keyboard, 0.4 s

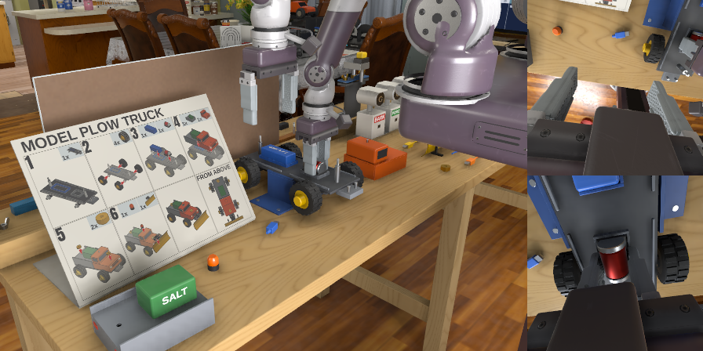R 117 436 1038, 0 100 0, 72 0 70, 33. L 8 258 886, -1 100 1, 72 0 69, 92. Base. Camera 1329, -1 40 91, 100 2 0

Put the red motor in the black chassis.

R> z10
